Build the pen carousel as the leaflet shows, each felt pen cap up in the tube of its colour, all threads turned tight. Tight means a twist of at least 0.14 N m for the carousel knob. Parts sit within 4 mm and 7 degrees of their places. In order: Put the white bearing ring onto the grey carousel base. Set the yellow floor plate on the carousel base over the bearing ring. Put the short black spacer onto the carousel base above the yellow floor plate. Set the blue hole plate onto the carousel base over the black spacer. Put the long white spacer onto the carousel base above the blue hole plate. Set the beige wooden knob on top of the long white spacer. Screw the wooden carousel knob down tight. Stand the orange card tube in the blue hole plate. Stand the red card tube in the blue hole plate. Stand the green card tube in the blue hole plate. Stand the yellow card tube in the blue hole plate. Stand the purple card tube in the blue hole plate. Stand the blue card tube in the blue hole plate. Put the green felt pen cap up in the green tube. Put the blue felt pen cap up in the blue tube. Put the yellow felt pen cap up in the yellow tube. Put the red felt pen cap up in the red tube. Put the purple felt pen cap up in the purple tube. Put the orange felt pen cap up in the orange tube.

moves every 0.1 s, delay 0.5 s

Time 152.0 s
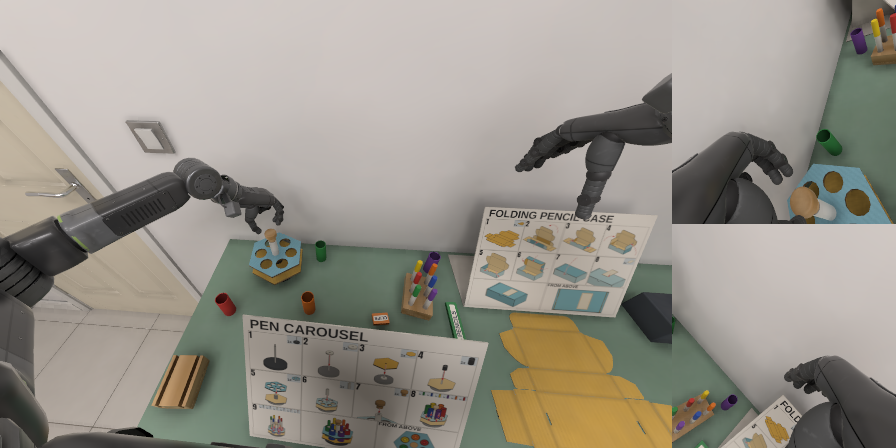C547 R585561327500600500481500598096t515488623i521606624m504606625r487607622l472604602e636555256 L453624365500600500425500434041t516481624i523425625m506426625r490460566l478461559e385575290 E505546

Lt500503499m500501494
Lm500500497
hold
hold
hold
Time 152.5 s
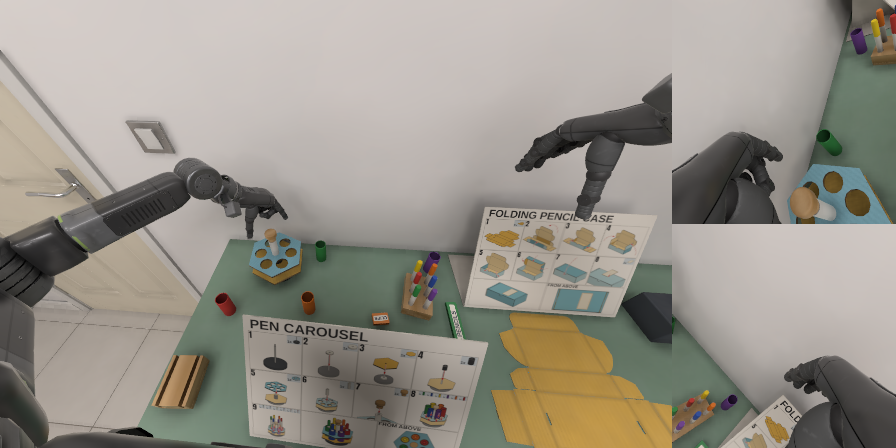C547 R585561327500600500481500598096t515488623i521606624m504606625r487607622l472604602e636555256 L453624365500600500425500434070t515510624i516395624m506456578r490460566l478461559e385575290 E505546

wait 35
L501499497500501500500t500498501i499501500
L508499488500507500500t500489501i499506501
L516499477500514500500t500484501i500511501
L527499463500522500500t500487500i500510500
L534500454500528500500t500489500i500507499e501501501
L539503448500532499500t500488500i500508499e504502504
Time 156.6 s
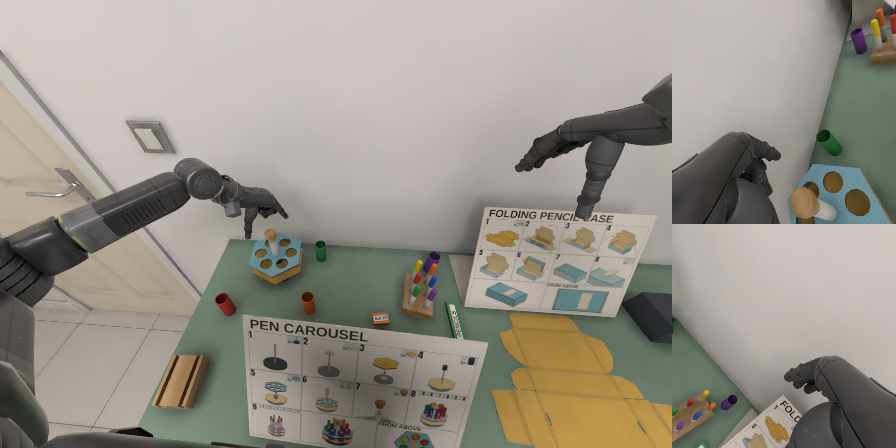C547 R585561327500600500481500598096t515488623i521606624m504606625r487607622l472604602e636555256 L454624365500600500425500434071t515512623i515396624m506456575r490460566l478461559e385575290 E505546

L539508447500533500500t500492500i500511500e508507507
L537520450499530500500t500495500i500505500e512515508
L532533456499526500500t500498500i500505500e515520508
L523544468499519499500t500497500i500504500m500500499e514521505
L513548481500512499500t501488499i501513499m500500497r500499498l501500498e512522501
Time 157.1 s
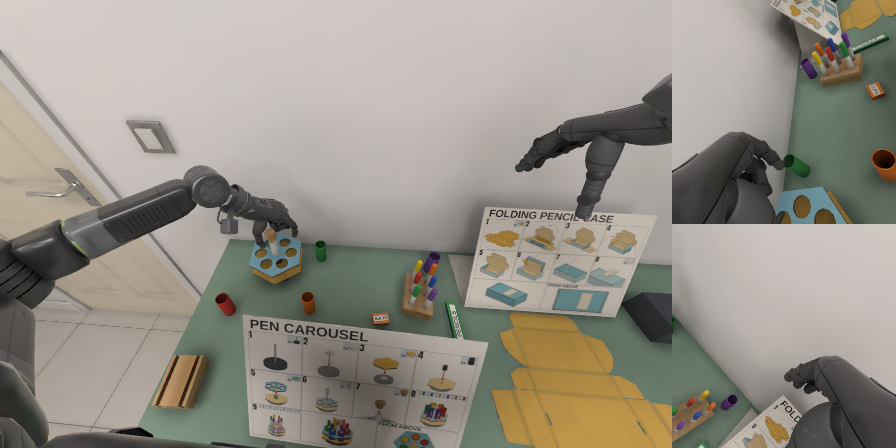C547 R585561327500600500481500598096t515488623i521606624m504606625r487607622l472604602e636555256 L467625348500600501406500466042t515490624i515412625m506456575r490460566l478461559e385575290 E505546

L505543492t500499500i500502500m501500500r500499500l501500500
L501533497t500503500i500497500m500500501r500500501
L499517500
L499507499500500500500
hold
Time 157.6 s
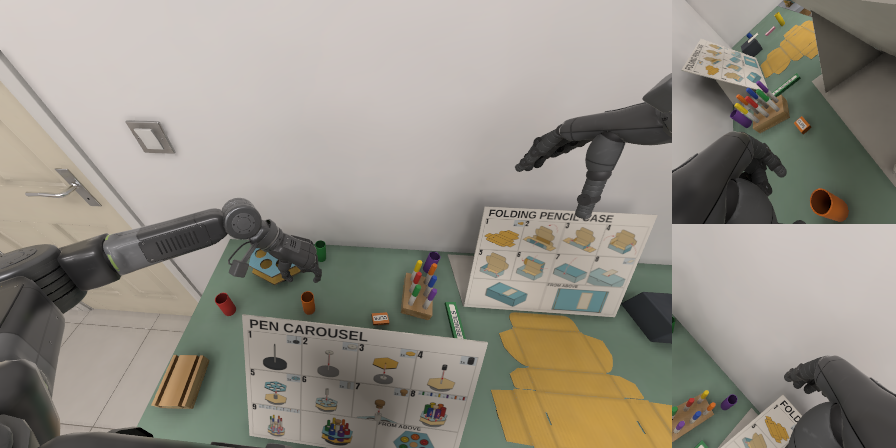C547 R585562327500600500481500598096t515488623i521606624m504606625r487607622l472604602e635555256 L481642329500600500400500505027t515482624i515424625m506456573r490460565l478461559e391584293 E505546

hold
hold
L499505499
L499512500
L499517499
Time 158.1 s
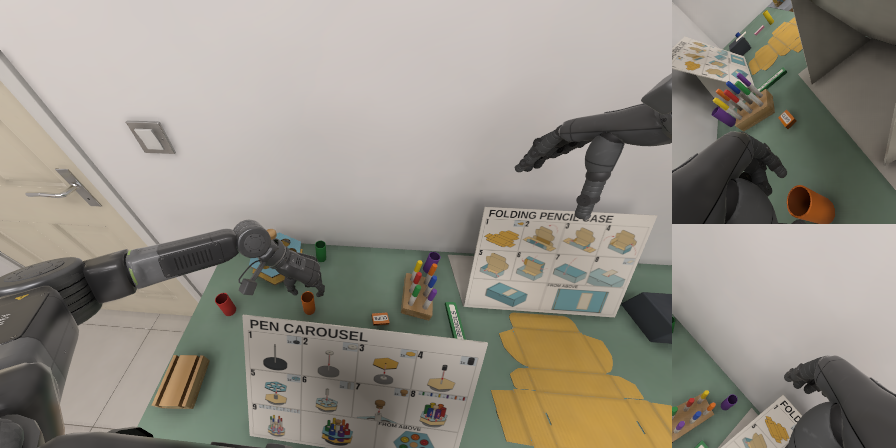C547 R585562327500600500481500598096t515488623i521606624m504606625r487607622l472604602e636555256 L482651329500600500400500507031t515485624i515421625m506456574r490460566l479461559e393589293 E505546

L499516500
L499510499
hold
hold
hold
hold
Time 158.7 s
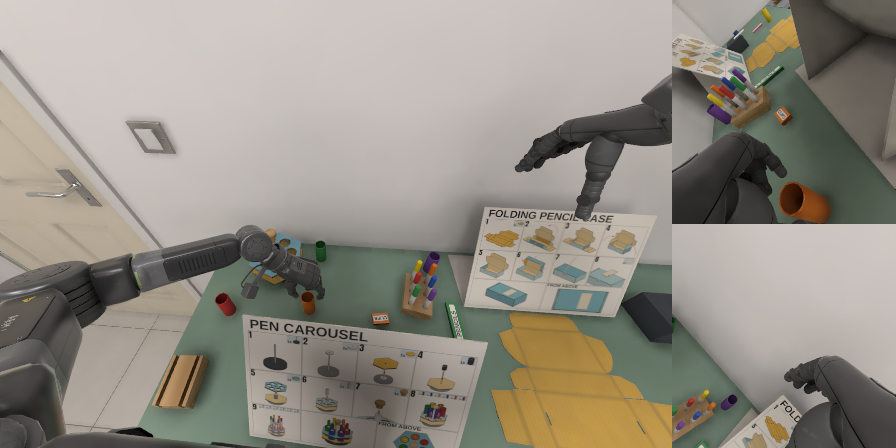C547 R585562327500600500481500598096t515488623i521606624m504606625r487607622l472604602e636555256 L481657329500600500400500507031t515485624i515421625m506456574r490460566l479461559e394591292 E505546

Lt500497500i500503500
Lt500491500i500508500
Lt500488500i500512500
Lt500489500i500512500
Lt500496500i500505500
Lt501498499i501503499m500500499r500500499
Lt501493498i501507498m500500497r500500497l500500498
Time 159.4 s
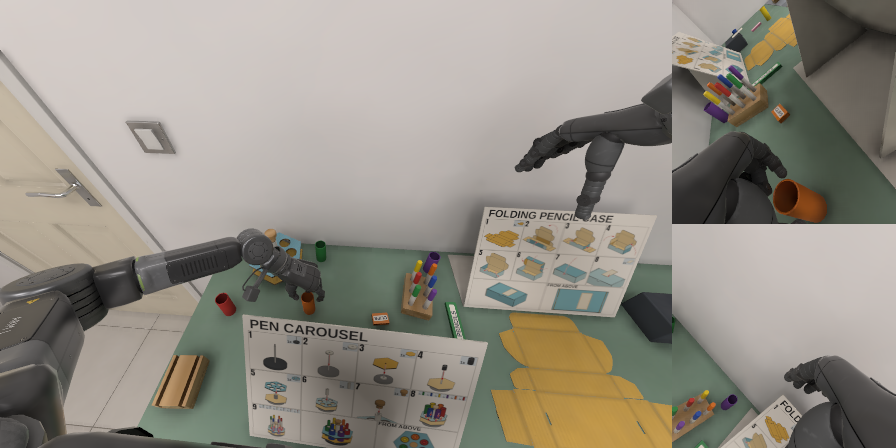C547 R585562327500600500481500598096t515488623i521606624m504606625r487607622l472604602e636555256 L481658329500600500400500507026t515482624i515425625m506456574r490460566l479461559e395592292 E505546

Lt501490497i501510497
Lm500500497r500500497l501500497
Lt501488497i501511497m500500497r500500497
L500497499t501488498m500500497r500500497l501499498
L500487499m500500497r500500497l500500498
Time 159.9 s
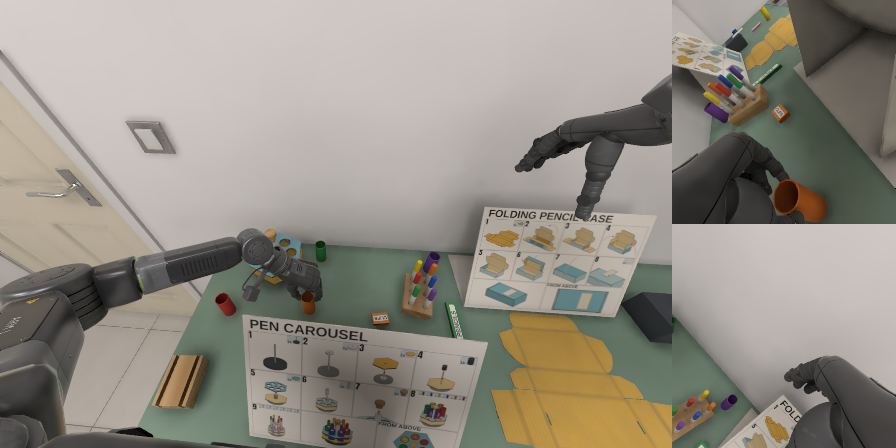C547 R585562327500600500481500598096t515488623i521606624m504606625r487607622l472604602e636555256 L481658329500600500400500507018t515476624i516431626m506456573r490460565l479461559e394592292 E505546

L499476500500498500500m500500497r500500497l500500498
L494467504500490500500
L489467507500481500500m500500497r500499498l500499498
L484471512500472500500
L481478513500466500500
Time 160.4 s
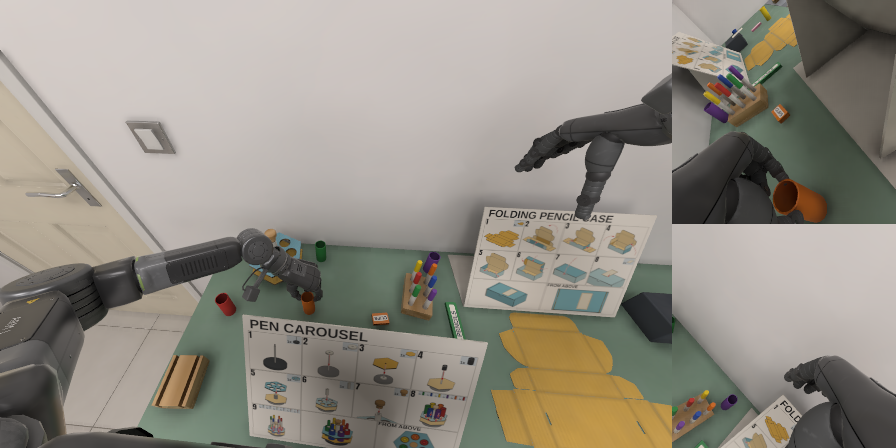C547 R585562327500600500481500598096t515488623i521606624m504606625r487607622l472604602e636555256 L481657328500600500400500507017t515476624i515432625m506456568r490460561l479460555e394591292 E505546

L480483514500463500500m500499498r499499498l500499499
L480486515500462499500
L481488515500463499500
L481488515500463500500r500498499l500499499
L481488515500463500500e497500496
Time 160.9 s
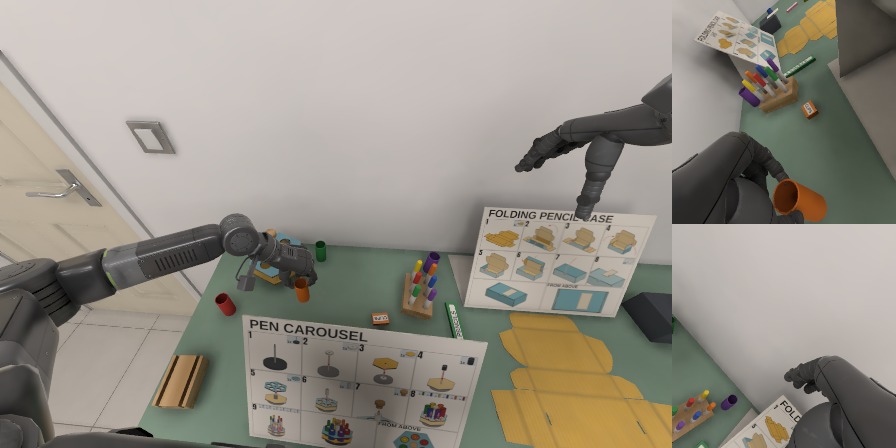C547 R585562327500600500481500598096t515488623i521606624m504606625r487607622l472604602e636555256 L476643333500600500404500473017t515476624i515432625m506456564r490459558l479460552e387584288 E505546

L481488515500463500500e500501500
L480487515500463500500e503502503
L481488515500463500500e506505506
L481488515500462500500
L481489515500462500500
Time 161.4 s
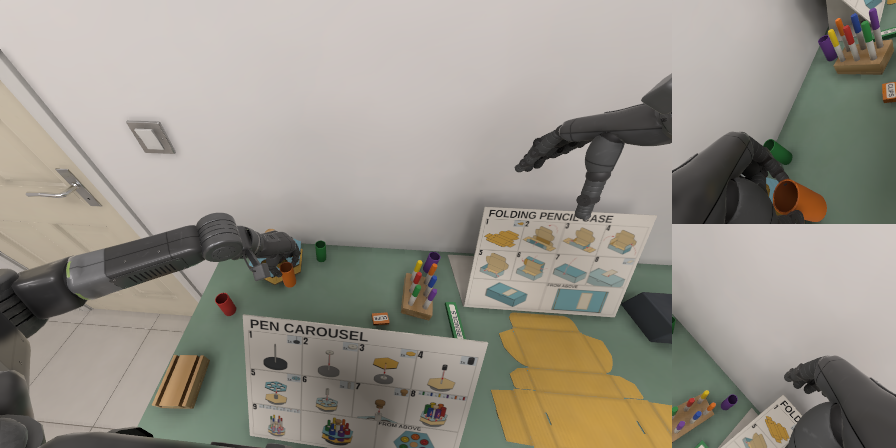C547 R585562327500600500481500598096t515488623i521606624m504606625r487607622l472604602e636555256 L467637340500600500439500421017t515475624i515432625m506455562r490457556l478458551e382583283 E505546

L481490515500463500500
L481493515500464500500
L481498515500464501500
L483505513499467501500e518508514
L488515509500477501500e513508509
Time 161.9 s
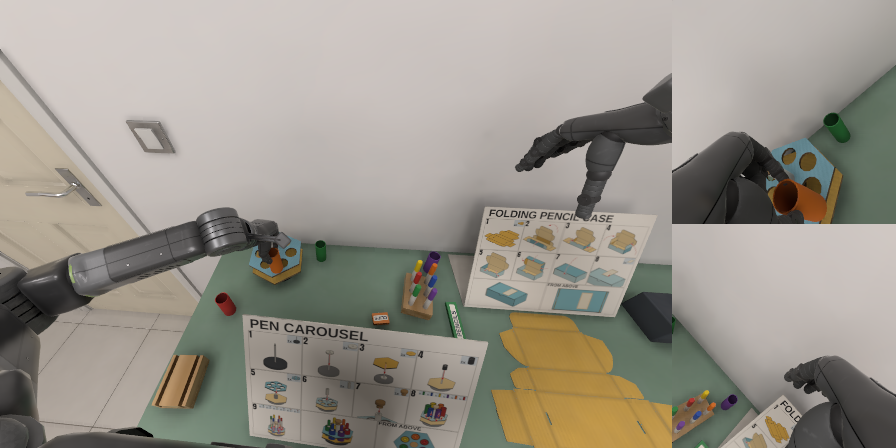C547 R585561327500600500481500598096t515488623i521606624m504606625r487607622l472604602e636555256 L457631348501600501498501400017t515475624i515432625m506455562r490457556l478458551e385585286 E505546

L494521504500488500500
L497517500
L499506499
hold
hold
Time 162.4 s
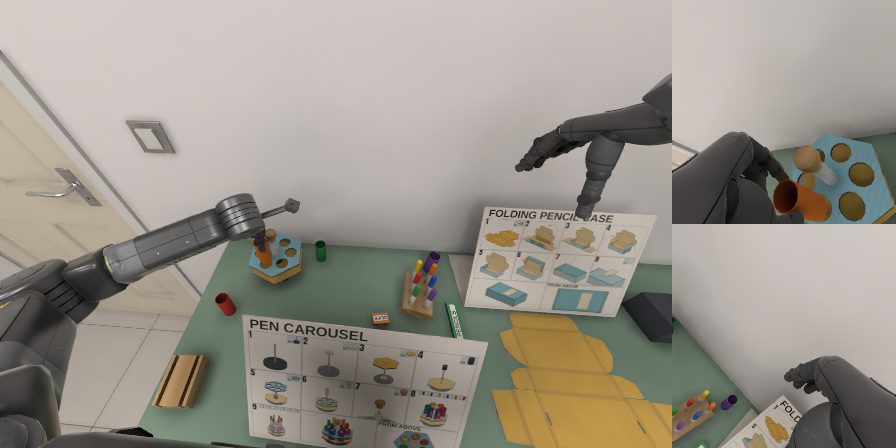C547 R585562327500600500481500598096t515488623i521606624m504606625r487607622l472604602e636555256 L448632355500600500551500414017t515475624i515432625m506455562r490457556l478458551e393589292 E505546

hold
L500500499
L500502499
L500505499499500500500
L499506499
L499505499
L499505499
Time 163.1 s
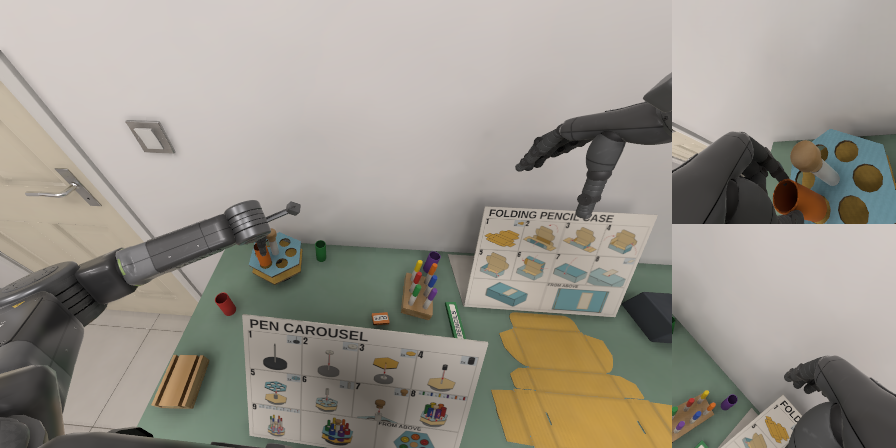C547 R585561327500600500481500598096t515488623i521606624m504606625r487607622l472604602e636555256 L448636355500600500553500415017t515475624i515432625m506455562r490457556l478458551e394591291 E505546

L500505499
L500506499
L500505499
L499505499
L499505499
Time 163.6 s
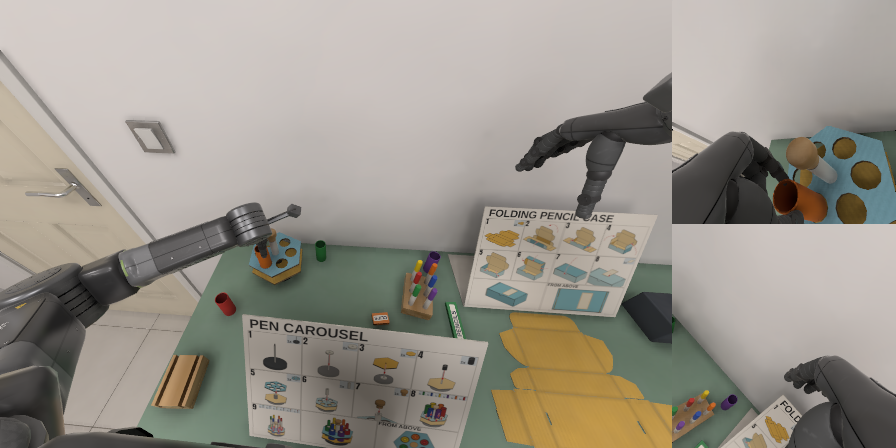C547 R585561327500600500481500598096t515488623i521606624m504606625r487607622l472604602e636555256 L448639355500600499553500415017t515475624i515432625m506455562r490457556l478458551e394592291 E505546

L499506499
L499506499
L499506499
L500505499
L500505499
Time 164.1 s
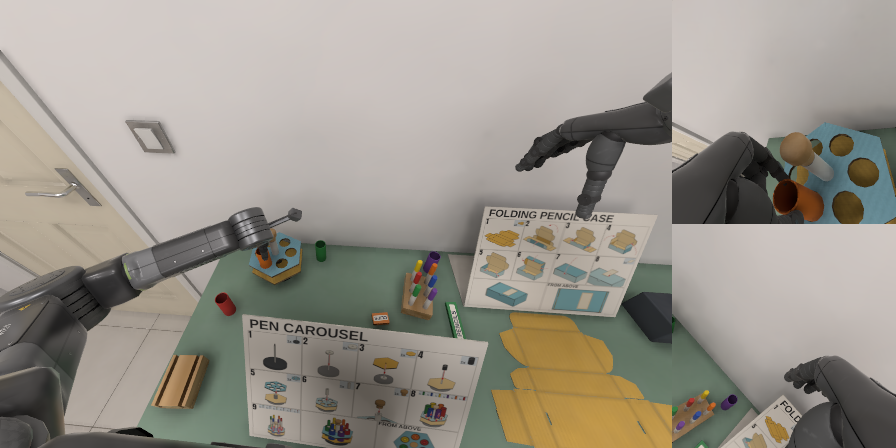C547 R585561327500600500481500598096t515488623i521606624m504606625r487607622l472604602e636555256 L448642355500600499553500415017t515475624i515432625m506455562r490457556l478458551e394593291 E505546

L500505500
L499505500
L499505499
L499505499
L499505499
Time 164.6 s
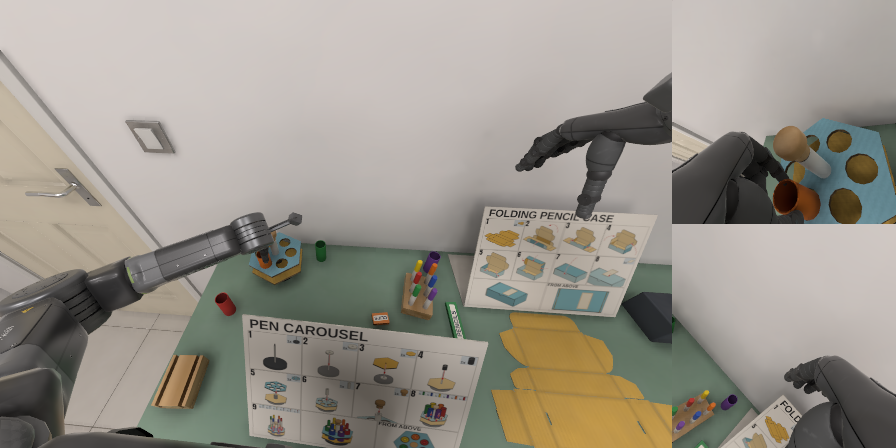C547 R585561327500600500481500598096t515488623i521606624m504606625r487607622l472604602e636555256 L448645355500600499553500415017t515475624i515432625m506455562r490457556l478458551e395594290 E505546

L500503499
L500501499
hold
hold
Lt500494499i501505499
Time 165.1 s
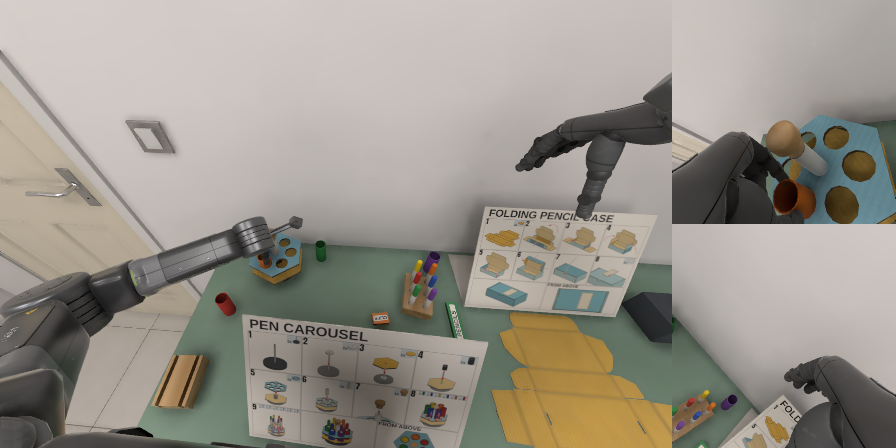C547 R585561327500600500481500598096t515488623i521606624m504606625r487607622l472604602e636555256 L448648355500600499553500415017t515475624i515432625m506455562r490457556l478458551e395596290 E505546

Lt500501500i500501500
Li500499500
Lt500501500i500499500
Lt500502500i500498500
Lt500503500i500498500
Lt500503500i500497500
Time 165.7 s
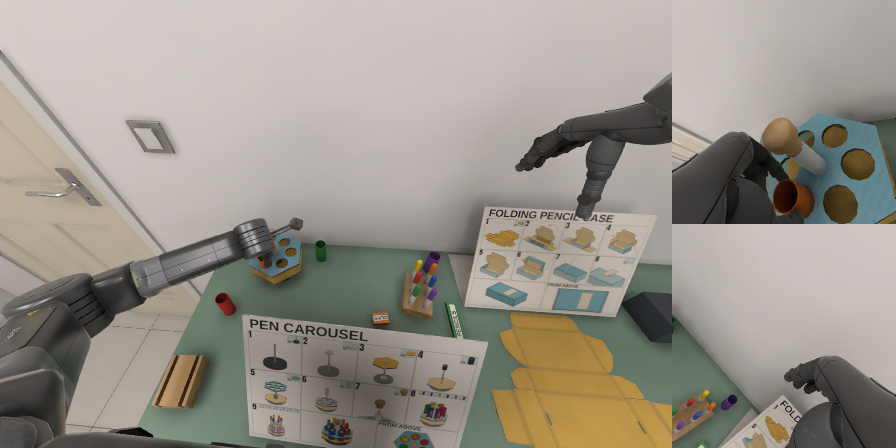C547 R585561327500600500481500598096t515488623i521606624m504606625r487607622l472604602e636555256 L448649355500600499553500415019t514477624i515431625m506455562r490457556l478458551e395596290 E505546

Lt500503500m500501504r500502504l500502503
Lt501502500i500498500m500501506r500501504l500501503
Lm500500506r500502507l500501503
L499493499i500499500m500500506l501502504
L499483499m500500506r500500503
L494474494500499500500r500500502l501501503
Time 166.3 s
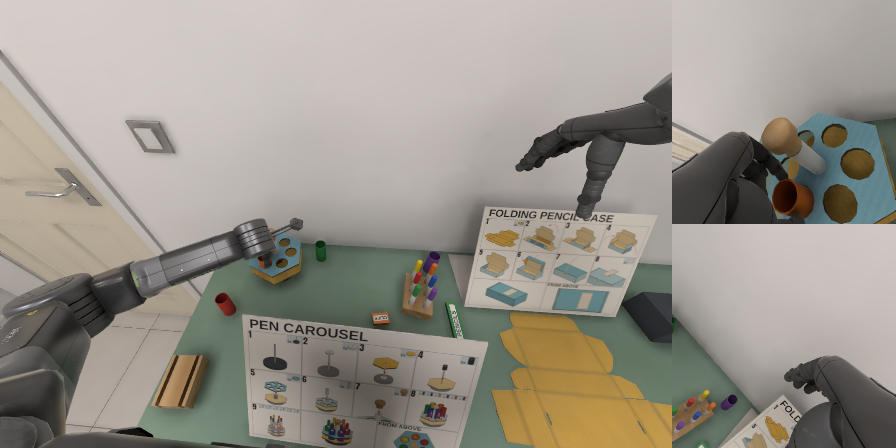C547 R585561327500600500481500598096t515488623i521606624m504606625r487607622l472604602e636555256 L448649355500600499553500415025t514480624i515427625m506456563r490458557l478458551e395596289 E505546

L486471484500498500500r500500502e484485493
L475477472500496500500l500500502e474483483
L465487462500494500500r500500501e467483472
L459498455500493500500e465483463
L457504453500492500500
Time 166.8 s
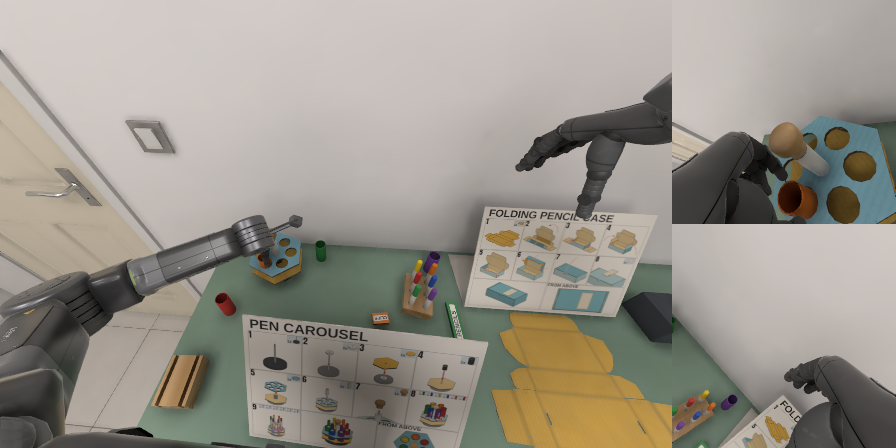C547 R585561327500600500481500598096t515488623i521606624m504606625r487607622l472604602e636555256 L447643354500600500554500416026t515481624i515425625m506456573r490459564l479461557e394594290 E505546

L463512458500493500500
L471522467500495500500
L481528479500497500500
L491528491
L498521498
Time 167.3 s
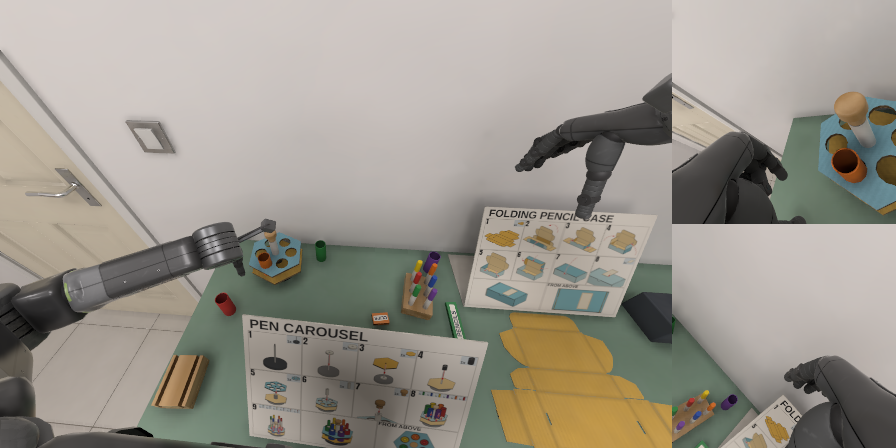C547 R585562327500600500481500598096t515488623i521606624m504606625r487607622l472604602e636555256 L432639337500600500562500421026t515481624i515425625m506456574r490459566l478461559e379586276 E505546

L501511500
hold
hold
hold
L500506500t500503500i500496500
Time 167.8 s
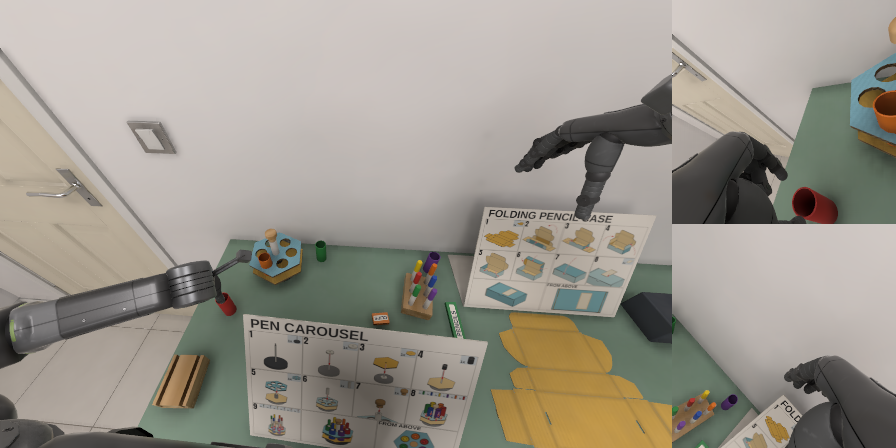C547 R585562327500600500481500598096t515488623i521606624m504606625r487607622l472604602e636555256 L423650327500600500566500425026t515482624i515425625m506456574r490459566l478461559e374584266 E505546

L500513500
L500517500
L500516500
L500510500t500501500
hold
hold
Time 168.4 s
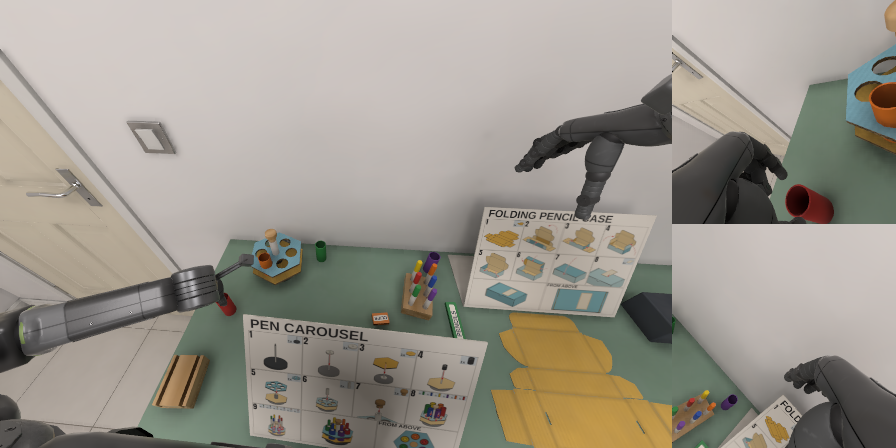C547 R585562327500600500481500598096t515488623i521606624m504606625r487607622l472604602e636555256 L423654327500600500565500424030t515483624i515422625m506456574r490459566l478461559e375586267 E505546

hold
hold
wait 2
L500499501
hold
L500499500
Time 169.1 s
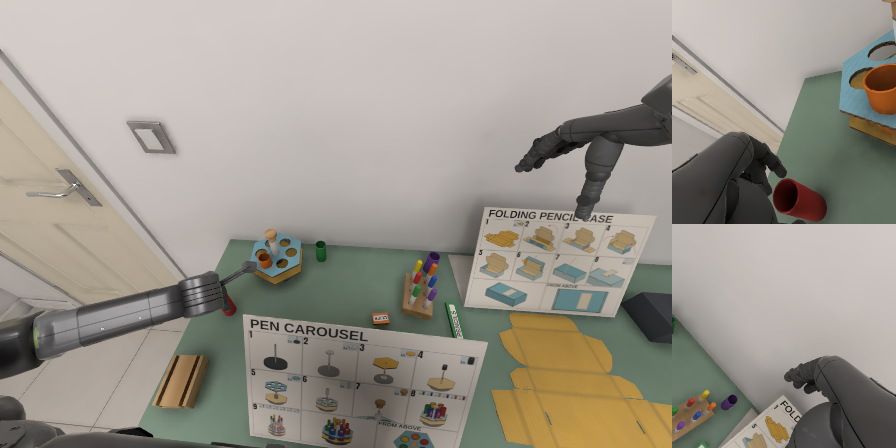C547 R585562327500600500481500598096t515488623i521606624m504606625r487607622l472604602e636555256 L423658327500600500566500424031t515485624i515421625m506456574r490459566l478461559e376588266 E505546

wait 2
Lt500494500i500505500
Lt500489500i500511500
Lt500488500i500512500
Lt500489500i500512500
Lt500499499i500502499
Lt500495498i501506498m500500498r500500498l501499499
Lt501490497i502510497m500500497r500500497l501499497
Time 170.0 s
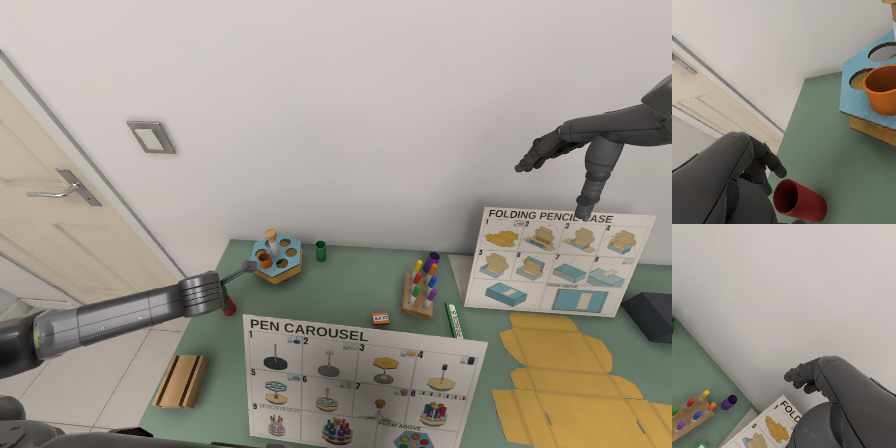C547 R585562327500600500481500598096t515488623i521606624m504606625r487607622l472604602e636555256 L423658327500600500566500424027t515482624i515424625m506456574r490459566l478461559e376588266 E505546

Li502509498m500500497r500500497
Lt501489498i502511498m500500497r500500497l500500498
Li501511498m500500497r500500497l500500498
L500493500m500500497l500500498
L500481500m500500497r500500497l501499498
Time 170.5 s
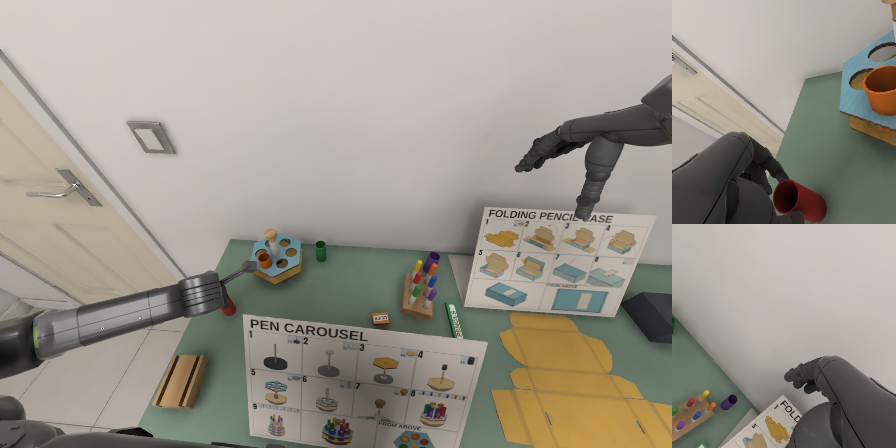C547 R585562327500600500481500598096t515488623i521606624m504606625r487607622l472604602e636555256 L423658327500600500566500424017t515476624i515431625m506456573r490459565l479461558e376588266 E505546

L503469506500503500500
L508461516500509500500m500500497r500499497l500499498e497485508
L515460529500518500500e500486513
L521463542500525500500m500500497l500499498e504490518
L525467550500531500500
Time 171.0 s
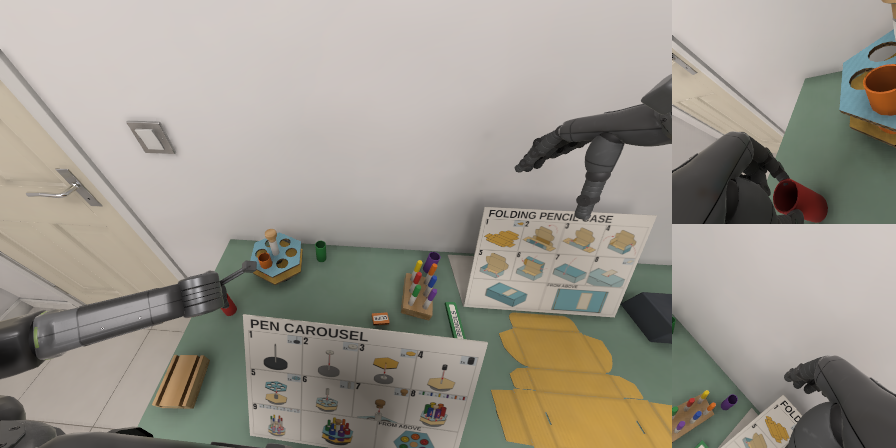C547 R585562327500600500481500598096t515488623i521606624m504606625r487607622l472604602e636555256 L423657327500600500566500424016t515475624i515432625m506456568r490460560l479460554e375587266 E505546

L527470553500533500500m500499498r499499499l500499499
L527475554500533500500
L527484553500532499500
L521498542501526499500
L512514524501516499500
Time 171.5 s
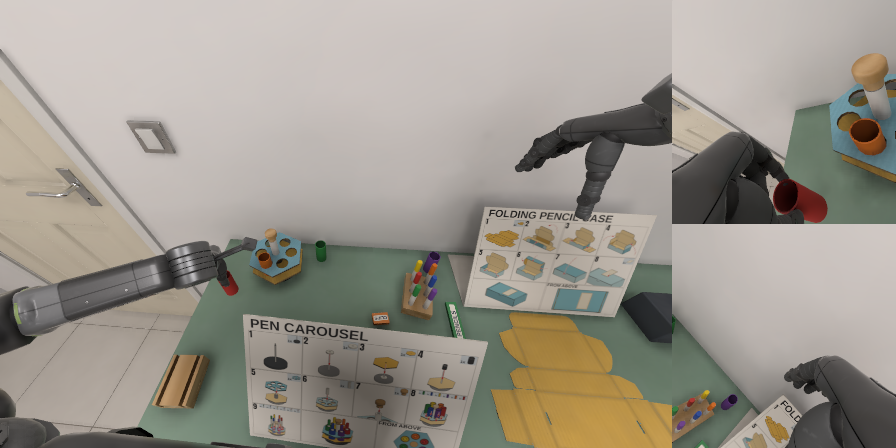C547 R585561327500600500481500598096t515488623i521606624m504606625r487607622l472604602e636555256 L430639340500600500544500410016t515475624i515432625m507456564r490459557l479458551e376581273 E505546

L504520507501506500500
L500513500
hold
hold
hold
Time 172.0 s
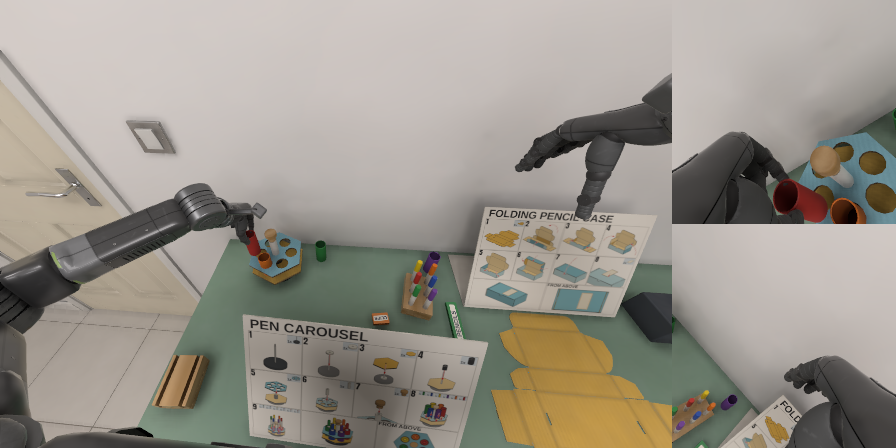C547 R585562327500600500481500598096t515488623i521606624m504606625r487607622l472604602e636555256 L441631364500600500495500400017t515475624i515432625m507455562r490458556l478458551e383583284 E505546

L500500499
L499502499
L499504499501500500500
L499505499
L500505498
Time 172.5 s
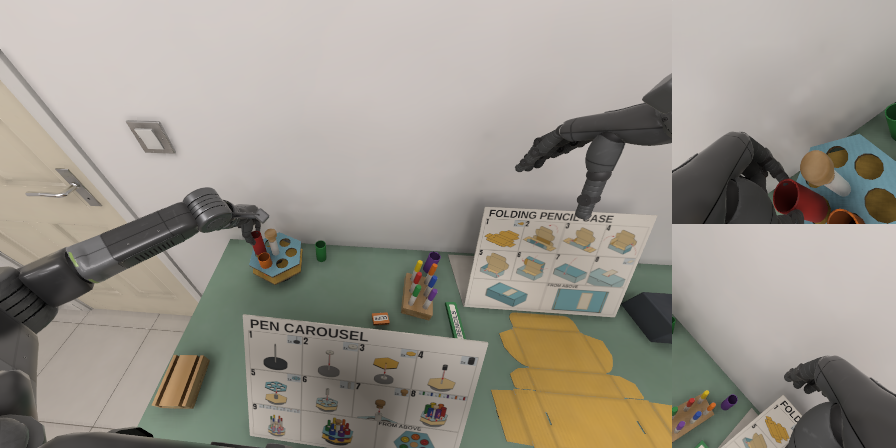C547 R585561327500600500481500598096t515488623i521606624m504606625r487607622l472604602e636555256 L442636365500600500492500400017t515475624i515432625m507455562r490458556l478458551e384584284 E505546

L500506498
L500506499
L500505500
L500505499
L500506499e500499501
